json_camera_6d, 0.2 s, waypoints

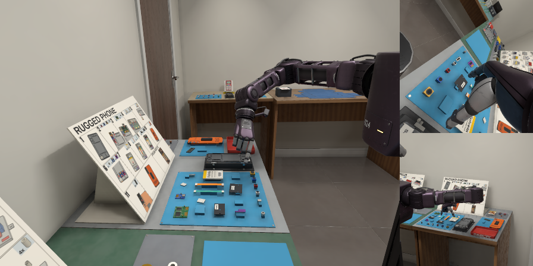R 144 72 774, -15 93 34, -3 34 -94, 61, tips 13 -11 103, 13 89 104, 5 37 63, -8 34 56, -18 33 50. Base. Camera 411, -4 -95 -32
{"arm": {"position": [0.144, 0.072, 0.774], "rotation": [0.988, 0.150, 0.018, -0.035, 0.342, -0.939], "gripper": 0.061, "thumb": [0.013, -0.011, 0.103], "index": [0.013, 0.089, 0.104], "middle": [0.005, 0.037, 0.063], "ring": [-0.008, 0.034, 0.056], "little": [-0.018, 0.033, 0.050]}, "base": [0.000, 0.000, 0.000]}

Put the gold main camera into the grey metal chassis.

{"arm": {"position": [0.171, 0.075, 0.782], "rotation": [0.996, 0.015, -0.087, -0.087, 0.330, -0.940], "gripper": 0.061, "thumb": [0.013, -0.010, 0.103], "index": [0.013, 0.089, 0.104], "middle": [0.005, 0.037, 0.063], "ring": [-0.009, 0.034, 0.056], "little": [-0.017, 0.033, 0.050]}, "base": [0.000, 0.000, 0.000]}
